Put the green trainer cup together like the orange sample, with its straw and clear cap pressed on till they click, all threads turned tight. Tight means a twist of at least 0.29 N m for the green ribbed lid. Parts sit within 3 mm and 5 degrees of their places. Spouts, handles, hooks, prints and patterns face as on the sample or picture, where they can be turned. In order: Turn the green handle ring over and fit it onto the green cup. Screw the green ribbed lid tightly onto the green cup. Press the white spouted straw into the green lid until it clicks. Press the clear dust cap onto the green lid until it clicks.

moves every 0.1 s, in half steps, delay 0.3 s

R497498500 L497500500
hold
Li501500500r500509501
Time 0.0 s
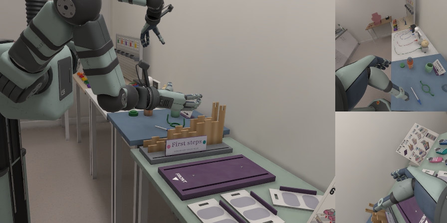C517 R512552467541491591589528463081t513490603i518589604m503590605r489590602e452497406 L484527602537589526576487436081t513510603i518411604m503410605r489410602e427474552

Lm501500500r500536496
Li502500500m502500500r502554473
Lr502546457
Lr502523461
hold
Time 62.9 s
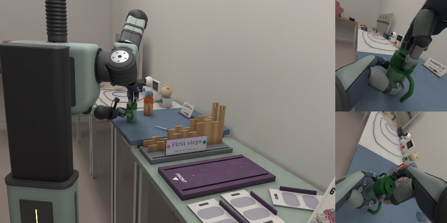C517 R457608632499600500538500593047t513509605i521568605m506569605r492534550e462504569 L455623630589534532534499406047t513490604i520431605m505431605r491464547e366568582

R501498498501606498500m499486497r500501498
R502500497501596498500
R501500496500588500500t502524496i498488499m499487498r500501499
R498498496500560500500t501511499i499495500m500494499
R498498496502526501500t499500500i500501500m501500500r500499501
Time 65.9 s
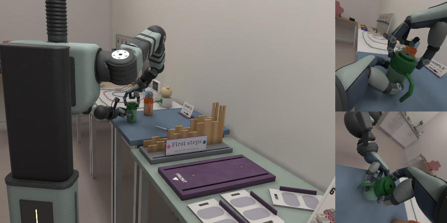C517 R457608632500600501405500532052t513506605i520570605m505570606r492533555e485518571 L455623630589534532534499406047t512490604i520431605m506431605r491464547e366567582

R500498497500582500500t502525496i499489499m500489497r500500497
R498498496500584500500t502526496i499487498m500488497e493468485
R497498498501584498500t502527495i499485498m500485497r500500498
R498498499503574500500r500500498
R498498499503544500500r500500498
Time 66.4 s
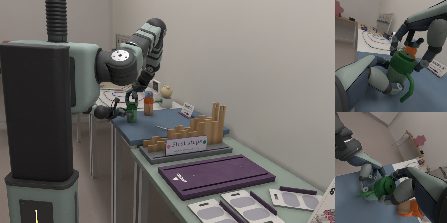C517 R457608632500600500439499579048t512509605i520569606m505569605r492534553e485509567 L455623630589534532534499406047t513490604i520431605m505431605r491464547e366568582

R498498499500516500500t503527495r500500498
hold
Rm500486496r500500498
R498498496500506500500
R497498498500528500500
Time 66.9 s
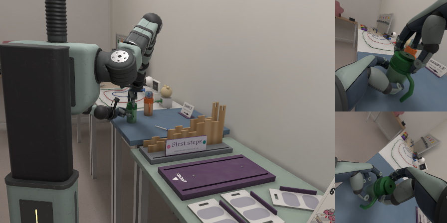C517 R457608632500600501471499596047t512508605i521568605m505568606r492534550e481506567 L455623630589534532534499406047t512490604i520431605m505431605r491464547e366568582

R497498498500552500500t503527495r500501499
R497498498500562500500
R497498498500564500500
R498498499500566500500
R498498499500566500500t504527495r500501499
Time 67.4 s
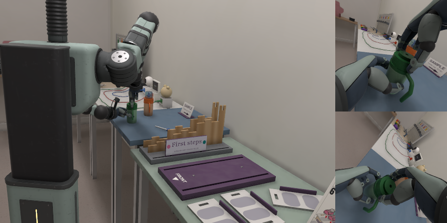C517 R457608632500600501496499600047t512508605i521568605m505568605r492534548e477505567 L455623630589534532534499406047t512490604i520431605m505431605r491464547e366567582

R498498499501564498500
R500498497501566498500t509527495i497486498
R500498497502566501500
R500498497502564501500t515527495r500501499 Lt505471494
R500498497500484500500t519527495m497485496 L500498497500500500500
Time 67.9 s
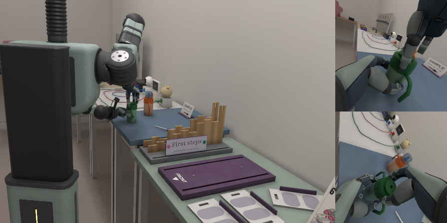C517 R457608632500600501558499582047t505509604i522567605m507569605r492536547e460508571 L455623630589534531533499406047t511490604i520431605m506430606r491464547e366567582

R500498497498460499500t523527495m497484496
hold
L501498498t506472494m499518495
Rt516529494i497486498m498486497
Rt511519498i497491499m499491498
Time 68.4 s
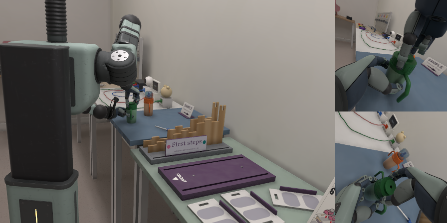C517 R457608632500600501561499579047t508508604i521567606m506568605r492537546e459509572 L455623630589534529531499405047t511489604i520430605m506430606r491464547e365567583

Rt503504500i499498500m500498500
Rt500499500i501500500m501500500
Ri500501500m500501500
R500500497500504500500t503499500i500501500 Lt506471494i498515498m499517495
Rt503499500i499501500m499501500
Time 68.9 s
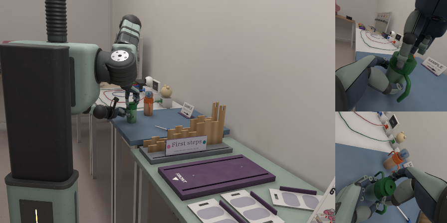C517 R457608632500600501561499579049t506507604i521568606m506569605r492537546e459509572 L455623630589534529531499405047t512490604i520430605m505430606r491464547e365567583

Rt503496500i500504500m499503500
Rt503494500i499509500m499507500r500499503
R500496497t503493500i499512499m499511499r500499504 Lm500514496
R500488497t503496500i499507499m499508499r500499505
R500480497i499502500m500503500r500499505 Lt500470493
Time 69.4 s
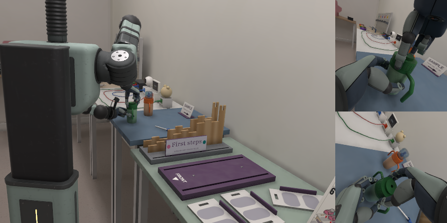C517 R457609632500600501562499578058t509503604i521573606m506574605r492536547e459509572 L455623630589534530532499405047t515491604i519431605m504432605r491464547e365567582

R500468497m500499500r500499504
R501460496t501500500r500499504
R506466492
R509476491502500501500
R507486493 Lt500470493
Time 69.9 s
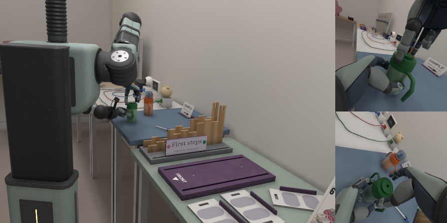C517 R457604632500600501562499578068t512499604i520579605m505580605r492535553e459506570 L455623630589534530532499405047t515491604i519431605m505432605r491464547e365567582

hold
hold
hold
hold
hold
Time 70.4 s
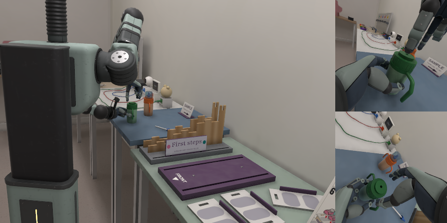C517 R459599631499600502562499578068t512499604i520579606m505580605r492534555e461502568 L455623630589534530532499405047t513491604i519431605m505431605r491464547e365567582

Ri499501500m500497500
Rt500497501i498504500m499483496
Rt500494500i495507499m499467483
Rt500492499i494508498m500464468 Lt500470493
Rt500493498i495506498m501474466
Rm501488477
hold
